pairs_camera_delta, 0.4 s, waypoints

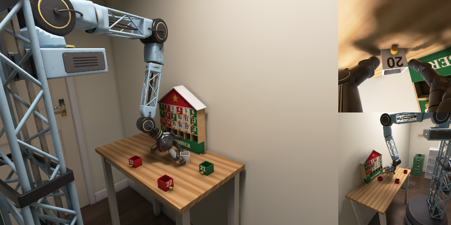R 69 238 1162, 68 64 36, -7 -43 90, 61, tips 0 -43 176, 30 124 157, 0 41 178, -30 124 157. Camera 562, -7 -97 -25

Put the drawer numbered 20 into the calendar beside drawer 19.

position x=+0 y=+0 z=+0 grip=-13 thumb thumb_x=+0 thumb_y=+7 thumb_z=+0 index index_x=+0 index_y=-1 index_z=+1 middle middle_x=+0 middle_y=-7 middle_z=+0 ring ring_x=+0 ring_y=-1 ring_z=+0
